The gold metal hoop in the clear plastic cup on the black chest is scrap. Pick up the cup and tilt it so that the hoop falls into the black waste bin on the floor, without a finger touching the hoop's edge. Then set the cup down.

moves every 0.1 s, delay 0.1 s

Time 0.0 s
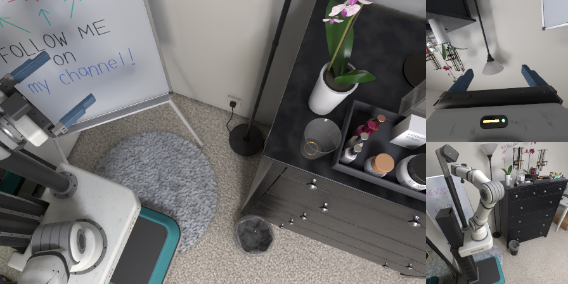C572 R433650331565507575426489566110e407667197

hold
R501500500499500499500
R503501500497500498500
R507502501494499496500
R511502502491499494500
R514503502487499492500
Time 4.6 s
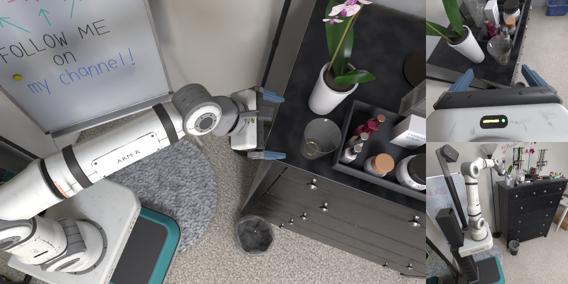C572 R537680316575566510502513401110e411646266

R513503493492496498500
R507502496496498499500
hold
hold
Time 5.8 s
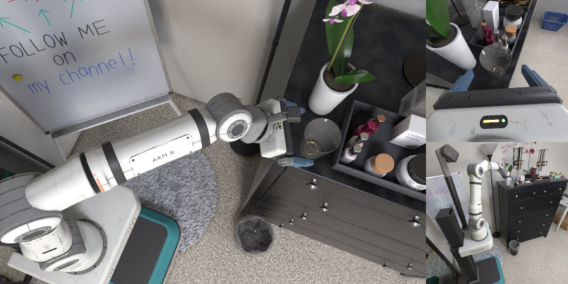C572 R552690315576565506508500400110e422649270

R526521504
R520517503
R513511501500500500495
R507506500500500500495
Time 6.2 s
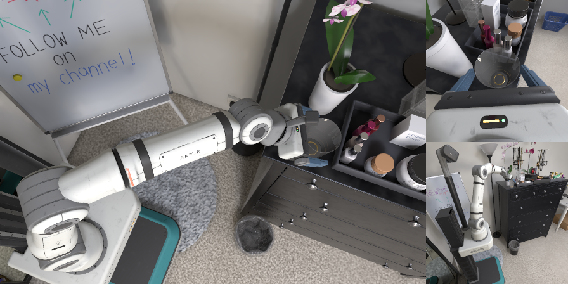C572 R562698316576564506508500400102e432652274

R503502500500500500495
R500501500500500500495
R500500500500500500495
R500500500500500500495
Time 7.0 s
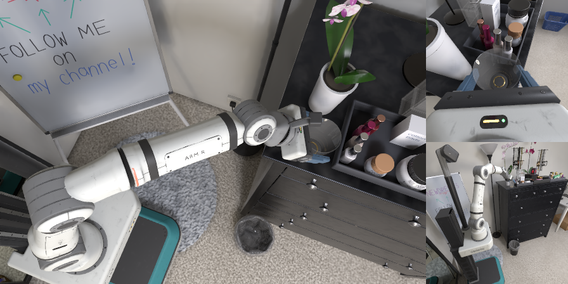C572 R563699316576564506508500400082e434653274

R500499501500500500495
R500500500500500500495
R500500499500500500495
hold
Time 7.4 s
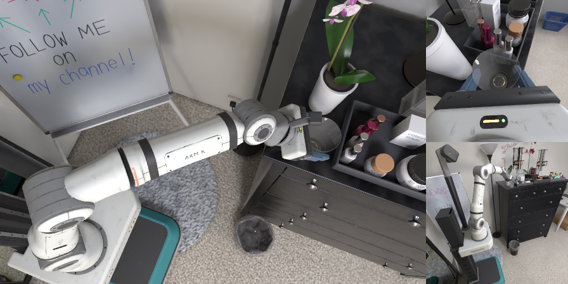C572 R563699316576564506508500400075e434653274

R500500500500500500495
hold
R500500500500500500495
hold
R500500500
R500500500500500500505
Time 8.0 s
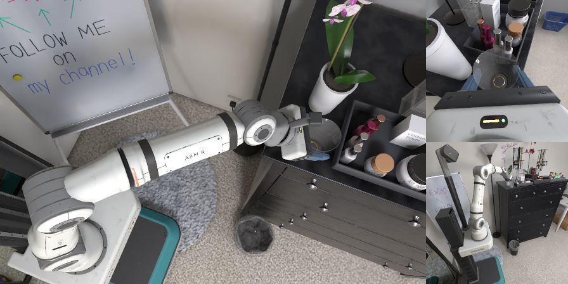C572 R563699316576564506508500400072e434653274

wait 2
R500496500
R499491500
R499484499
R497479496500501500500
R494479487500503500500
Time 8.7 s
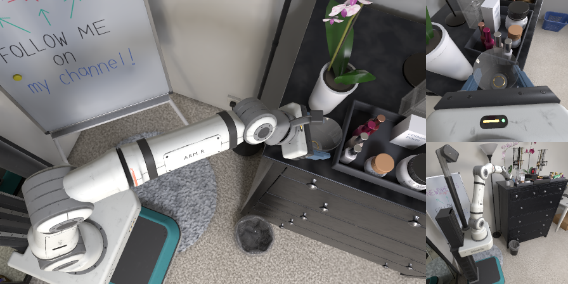C572 R563696316576564506508500400072e433653274

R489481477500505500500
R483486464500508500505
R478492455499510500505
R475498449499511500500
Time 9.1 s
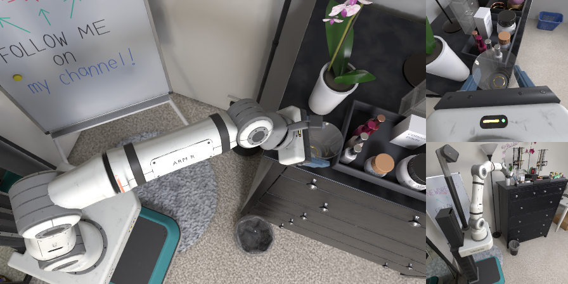C572 R559688307577564501501500400075e428651271

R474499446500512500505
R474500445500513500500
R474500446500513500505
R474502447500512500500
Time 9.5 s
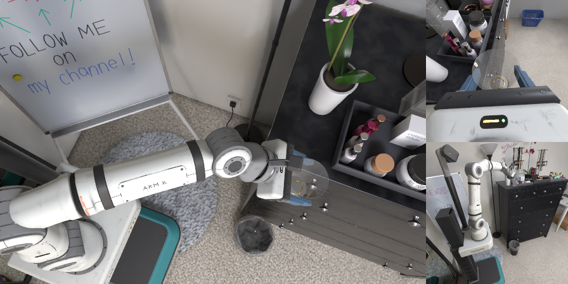C572 R549688286576564489485500401077e415647264

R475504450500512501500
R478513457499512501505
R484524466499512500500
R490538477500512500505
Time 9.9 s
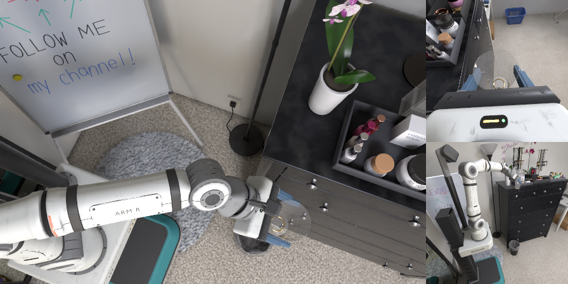C572 R539690265573564476468500405074e405646260

R494547486500512500500
R496554492500512501500
R498557496500512501505
R498558496500512500500
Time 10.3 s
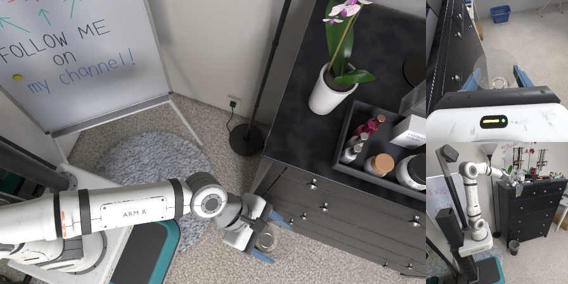C572 R535708258568564464453500412073e408646260

R497558495500512500500
R497558496500511500500
R497558496500511500500
R497559496500512500500
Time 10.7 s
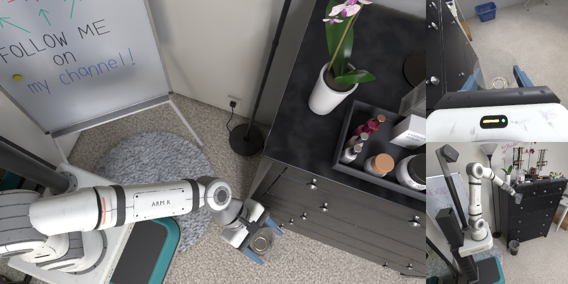C572 R534732256561564453439500421072e420648264

R497557495500512500500
R498552496501510500500
R498544497501508500500
R498532498500506500500
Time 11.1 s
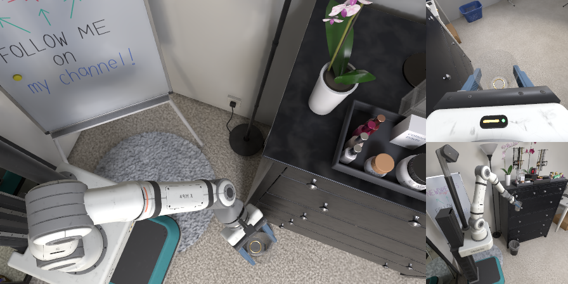C572 R533752255553564445428500430072e437654269

R498520499500504500500
R499509500
R499503500
hold
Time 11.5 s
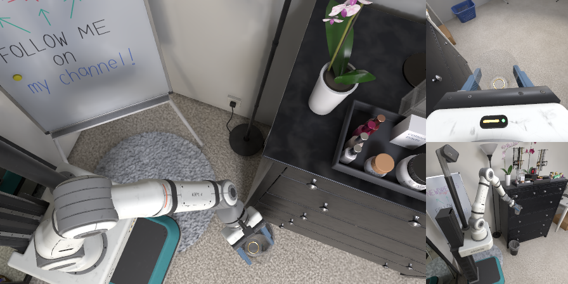C572 R533764254549564441423500436072e444657271

hold
R500500500
R500503499e500504500
R500508499e500508500
R500512500e500513500
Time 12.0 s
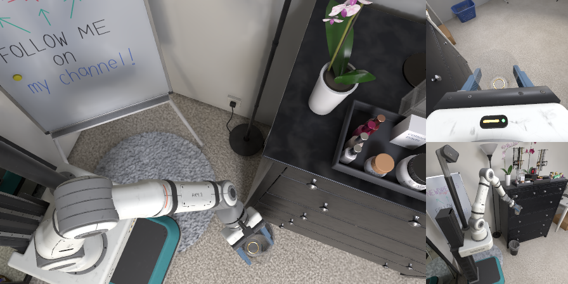C572 R533766254549564441423500436072e444658271

R500515500e500516500
R499519500e500520500
R500523500e501522501
R500526500e503524501
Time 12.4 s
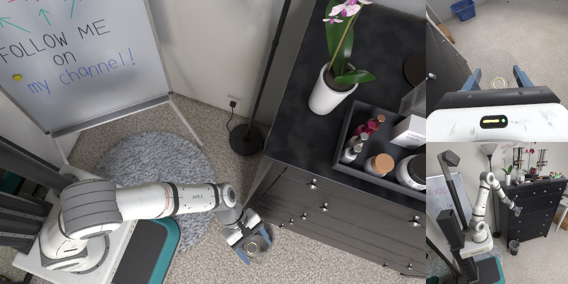C572 R533773254549564441423500436072e444664271

R500526500e503524501
R499525500e502523501
R499521500e500522500
R500521500e500522500
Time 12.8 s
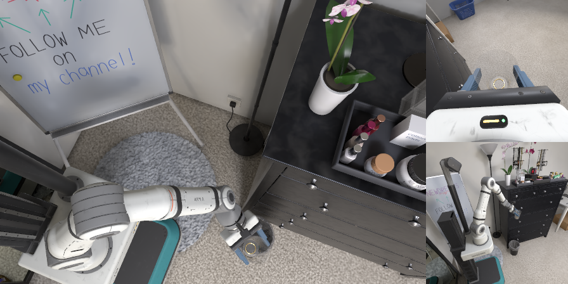C572 R533783254549564441423500436072e445674272

R500520500e500522500
R500521500e501522500
R500520500e500521500
R500520500e500521500
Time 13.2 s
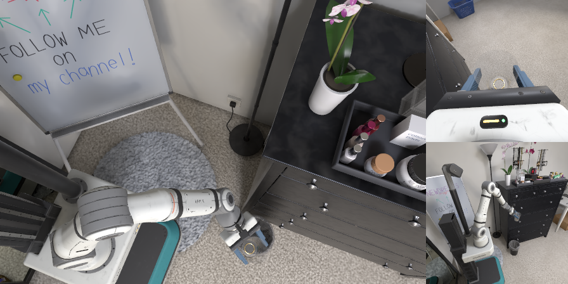C572 R533792254549564441423500436072e445683272

R500520500e499521500
R500521500e500522500
R500521500e500522500
R500521500e500522500
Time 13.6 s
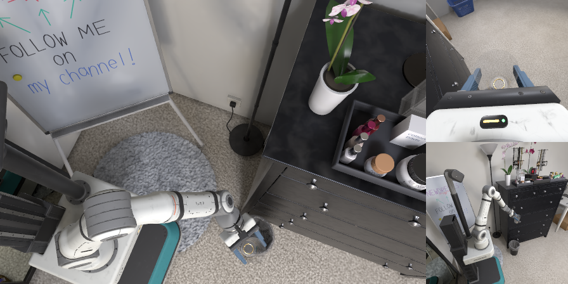C572 R533801254549564441423500436072e445691272

R499522500e500522500
R499522500e500522500
R500521500e500522500
R500521500e500522500
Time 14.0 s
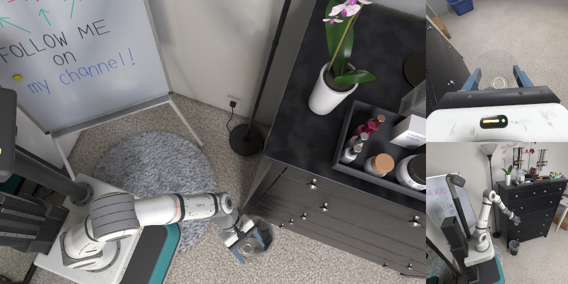C572 R533810254549564441423500436072e445700272

R500521500e500522500
R500522500e501522500
R500521500e500521500
R500521500e500521500
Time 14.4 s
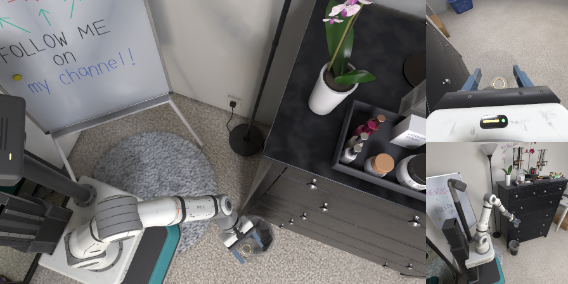C572 R533819254549564441423500436072e445709272

R500521500e500522500
R500521500e500522500
R500521500e500522500
R499521500e500522500
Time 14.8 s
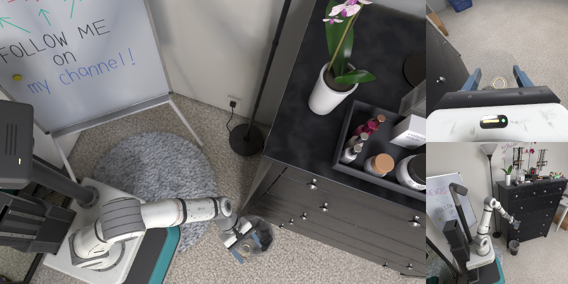C572 R533827254549564441423500436072e445718272

R499521500e500522500
R500521500e500522500
R500521500e500522500
R500521500e500522500
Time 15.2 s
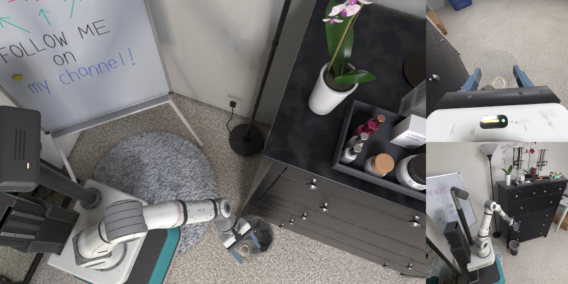C572 R533836254549564441423500436072e445727272

R500519500e498521500
R500515500e496519499
R500510500e497514499
R500506500e499508500
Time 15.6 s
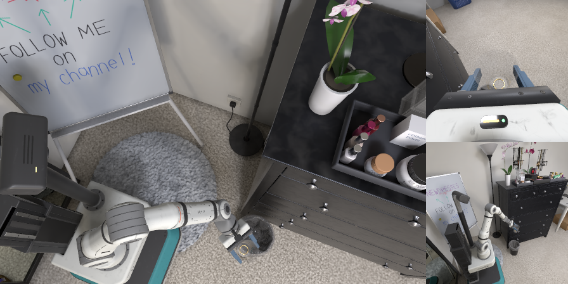C572 R533843254549564441423500436072e444735271

hold
hold
hold
hold
R502503500498499501500
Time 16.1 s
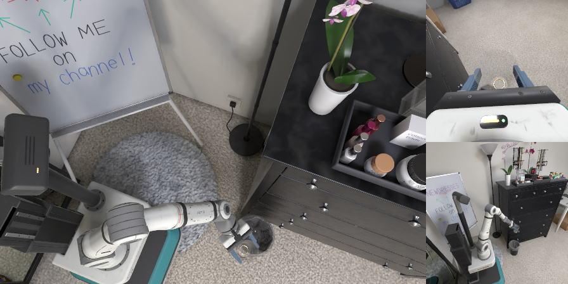C572 R533844254549564441423500436072e444737271

R506505499496497502500
R512510498494495504500
R516513497492492505500
R520518497489489506500
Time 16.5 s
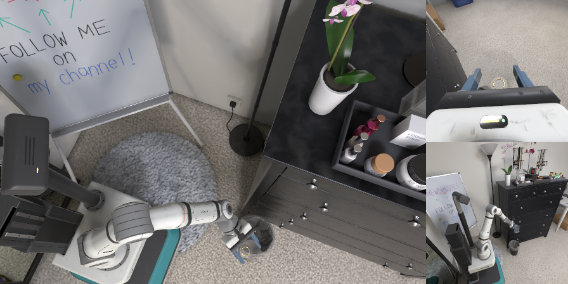C572 R536847253550562440426493433072e447739272

R522520497487488507500
R524522498487488508500
R524524498487487508500
R523525498487487507500
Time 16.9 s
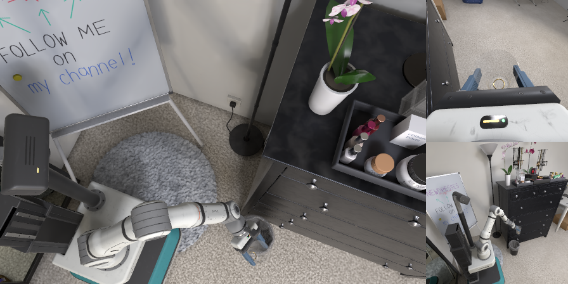C572 R545856252554557438440473424072e458747274

R522526498487487507500
R521527499487487508500
R520528499487487508500
R519529500487487508500
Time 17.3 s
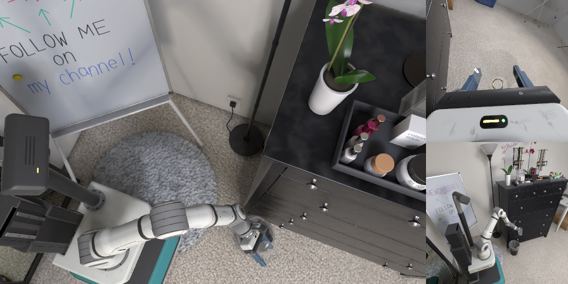C572 R554867252559552438459453422072e469757276

R518530500487486508500
R517531501487486508500
R516532501488486507500
R515534502488487507500
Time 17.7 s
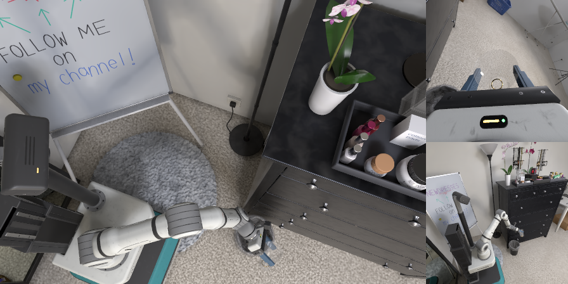C572 R562879252565547441480435427072e479768277

R513535502488487507500
R512536502487486508500
R510537502487486508500
R509538504488486507500
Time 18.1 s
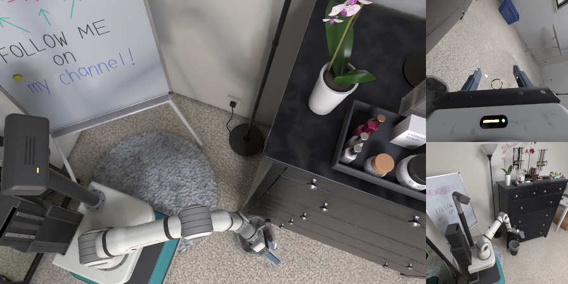C572 R567894252571544446501422438072e486781277

R507539505488486507500
R506540504488486507500
R504541504488486507500
R502542505488485507500
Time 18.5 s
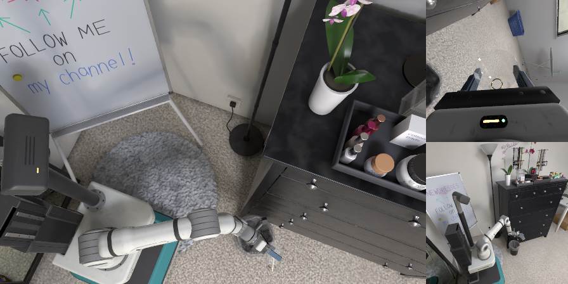C572 R570910254577543452520413454072e492796276

R501543506488485507500
R498544507489485507500
R496544507489485507500
R494544507489485506500
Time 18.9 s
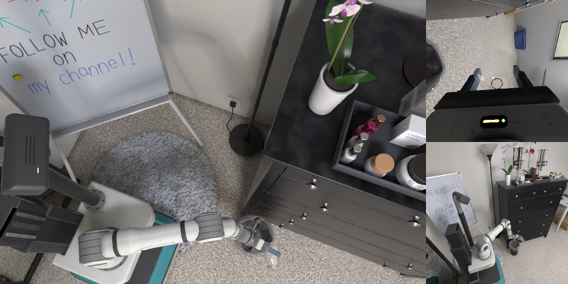C572 R570926256581544460535410473072e496811275

R492545508489485506500
R491541508488486505500
R491533507487488503500
R492522507486491500500
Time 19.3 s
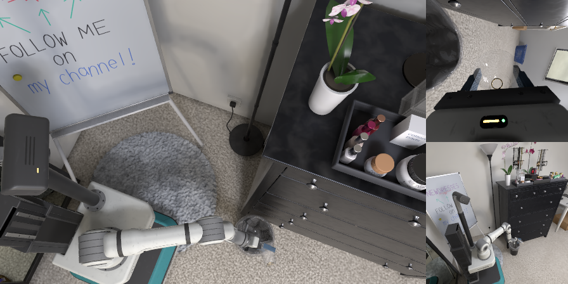C572 R567946260585544471546411499072e498827274

R493512507484494497500
R496502506483498495500
R496496505482500493500
R497492506482500492500
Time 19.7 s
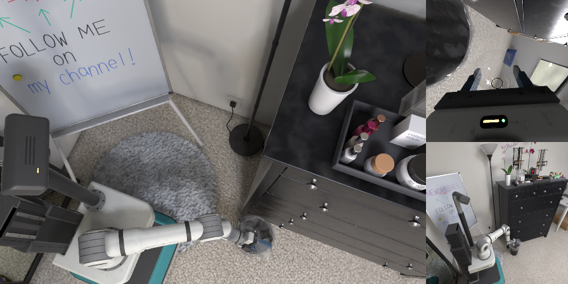C572 R565950262589534468542412523072e496837277

R497493506482500491500
R497494507482500491500
R496495507482500492500
R497495507484500493500
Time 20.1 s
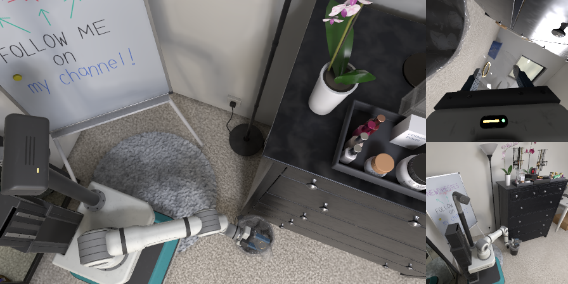C572 R563947265592514463531416545072e494846282

R498495505486501493500
R498497504490500495500
R498498503493500497500
hold
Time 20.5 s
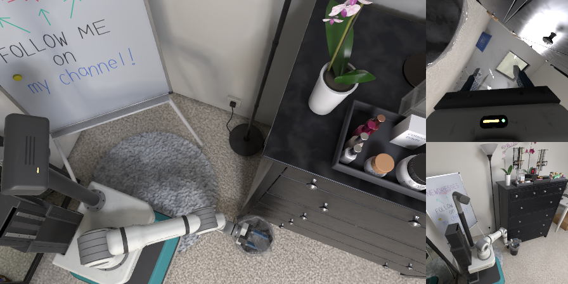C572 R562946267592500461525423559072e491854285

R500500501499500499500
R500500500
hold
hold
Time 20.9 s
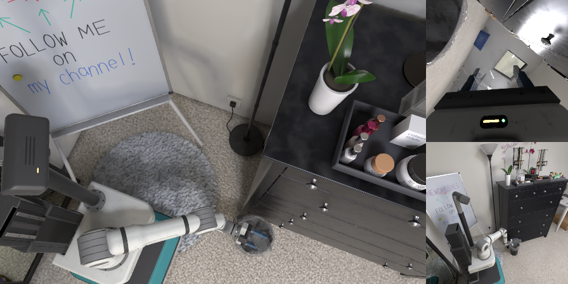C572 R562945267592498461524424561072e491855285

hold
hold
hold
hold
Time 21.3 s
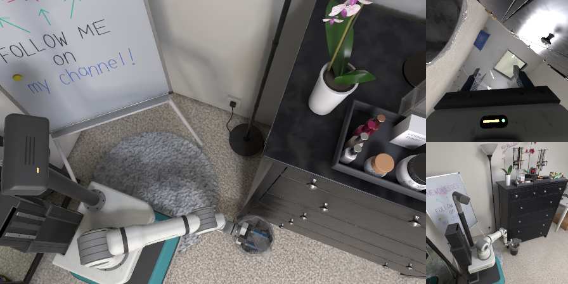C572 R562945267592498461524424561072e491855285

hold
hold
R500498500
R500494500e500495500
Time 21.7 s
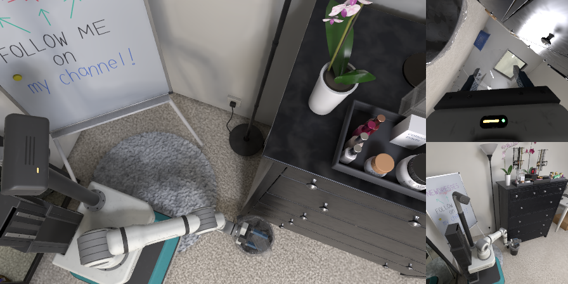C572 R562945267592498461524424561072e491855285

R500489500e500489500
R500483500e500484500
R499479500e500479500
R500473500e501474500
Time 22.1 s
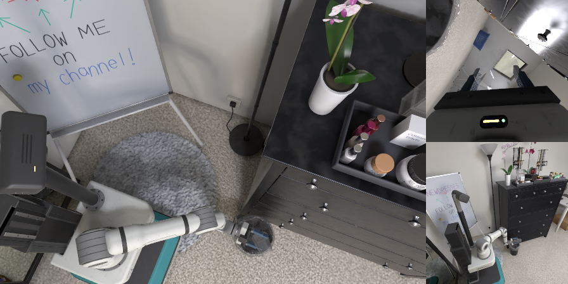C572 R562940267592498461524424561072e491851285

R500471500e501471501
R500474500e501474500
R500477500e500478500
R500479500e500479500
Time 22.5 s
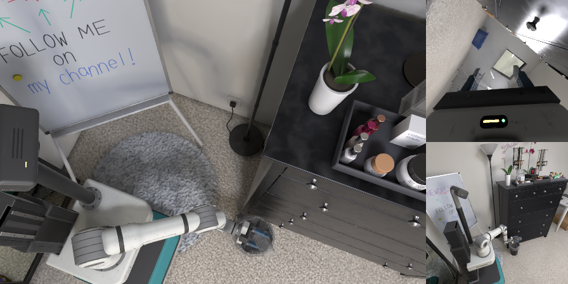C572 R562929267592498461524424561072e491840285

R500479500e500479500
R500480500e500480500
R500480500e499481500
R500477500e500478500
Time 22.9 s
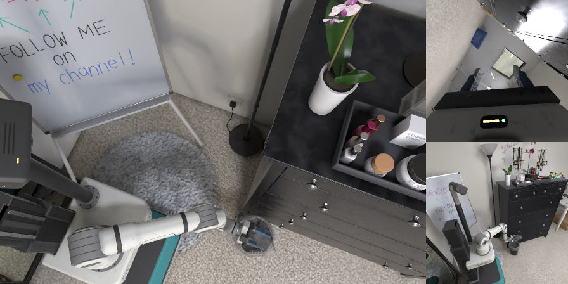C572 R562922267592498461524424561072e491832285

R500478500e500478500
R500479500e500480500
R500480500e500480500
R500480500e500480500
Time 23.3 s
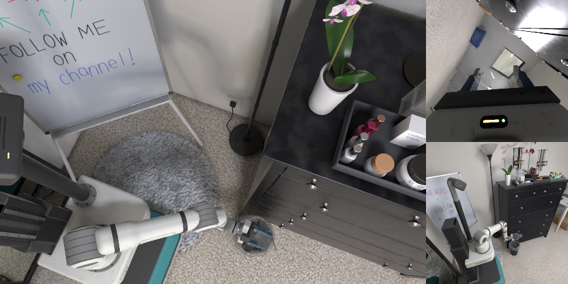C572 R562912267592498461524424561072e491823285

R500480500e500480500
R500480500e500480500
R500480500e500480500
R500481500e500481500
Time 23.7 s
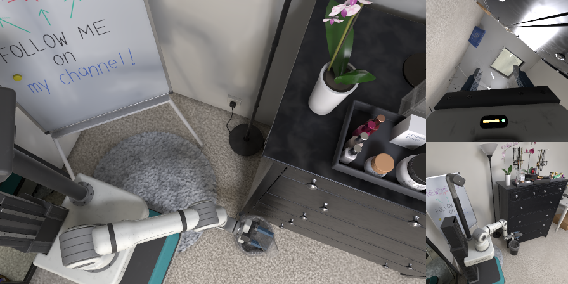C572 R562904267592498461524424561072e491815285

R500481500e500482500
R500481500e500481500
R500482500e499482500
R500485500e498486500
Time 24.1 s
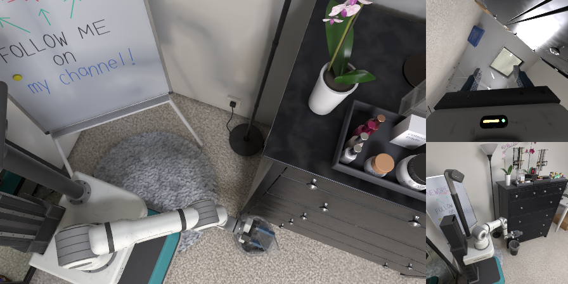C572 R562896267592498461524424561072e491807285

R500491500e498491500
hold
hold
hold
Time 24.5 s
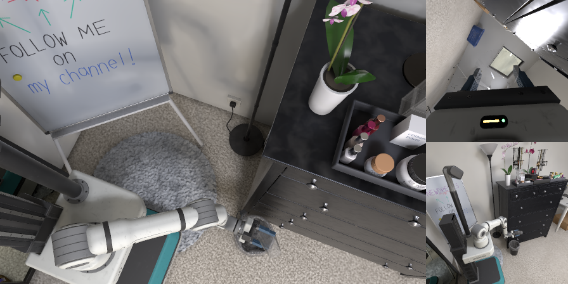C572 R562893267592498461524424561072e491803285

hold
hold
R498493498501501499500
R495486495503503498500
R493476491506506496500
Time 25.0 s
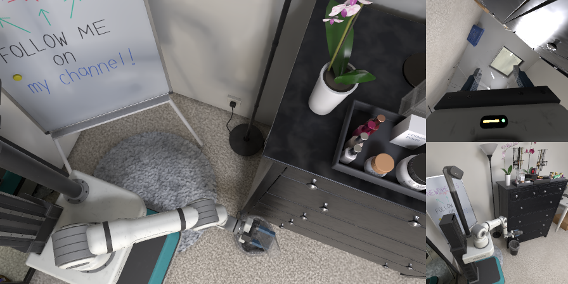C572 R562892267592498460524423560072e491802285

R491468487509508495500
R488459483512510493500
R486454481514512492500
R485452481514513491500
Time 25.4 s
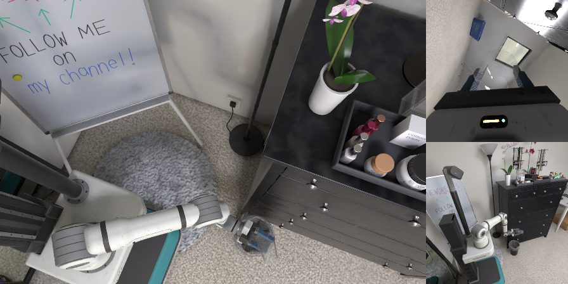C572 R558878261586497450524414545072e493790286

R485451482514513491500
R485452483514512491500
R486453484515511490500
R487454486515511490500
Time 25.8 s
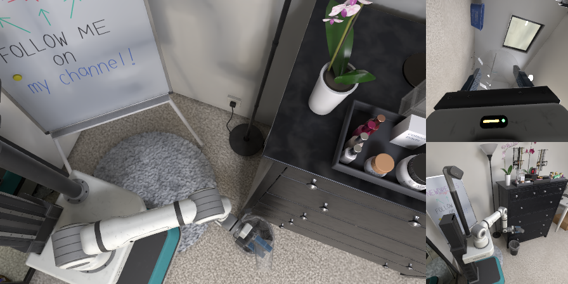C572 R552861254578499437520405526072e494769287

R487455487515511490500
R488455488515511490500
R488456489515510490500
R489456490515509490500
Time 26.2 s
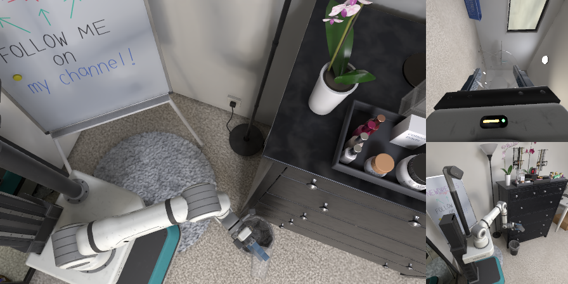C572 R547840248567505426507400500072e491749287

R489457492515509490500
R490458493516509490500
R490458494516509490500
R491458495515509490500
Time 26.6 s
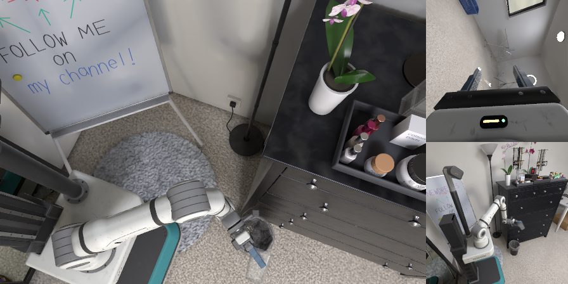C572 R542823245558513420491403478072e484728285

R491458497515509490500
R492459498515508490500
R492459499516508490500
R493460500516508489500
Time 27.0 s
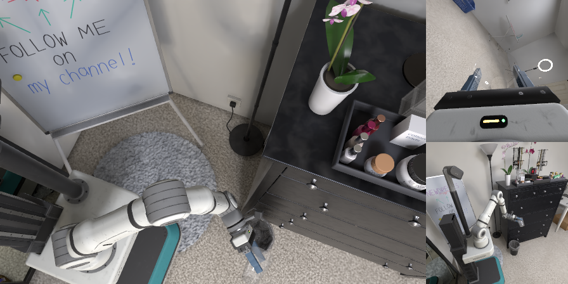C572 R539806244551524417474412459072e472710281

R494460501516508489500
R494460503515508489500
R494460503515507490500
R495460505516507490500
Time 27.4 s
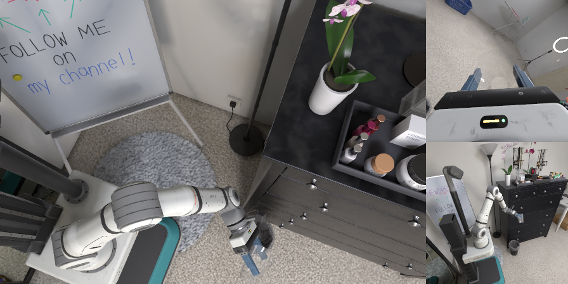C572 R536790244546535419456429445072e458695277

R495460505516507489500
R496461506516507489500
R496461507516507490500
R497461507516507490500
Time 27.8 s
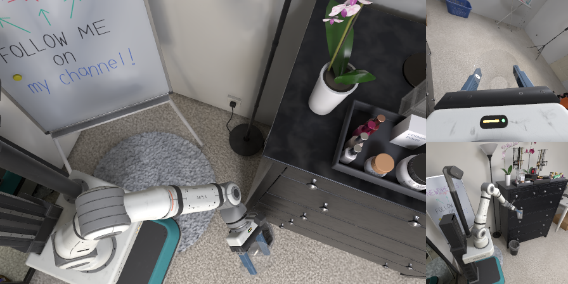C572 R534774247545546424442450436072e443685272

R496461508516506489500
R497461509516506489500
R497460509516506490500
R498460509515505491500
